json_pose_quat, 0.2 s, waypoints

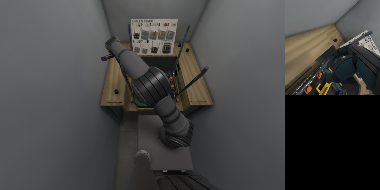R 503 304 356, -6 -8 -100, 99 15 -7, 43, tips 13 12 105, 20 67 106, 6 67 106. Base. Head 0 62. Camera 3 159 833, 47 0 -88, 0 -100 0
{"arm": {"position": [0.503, 0.304, 0.356], "rotation": [0.004, 0.649, 0.759, -0.049], "gripper": 0.043, "thumb": [0.013, 0.012, 0.105], "index": [0.020, 0.067, 0.106], "middle": [0.006, 0.067, 0.106]}, "base": [0.000, 0.000, 0.000], "head": [-0.002, 1.082]}

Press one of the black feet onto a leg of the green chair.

{"arm": {"position": [0.459, 0.351, 0.337], "rotation": [0.033, 0.619, 0.782, -0.060], "thumb": [0.013, 0.011, 0.105]}}
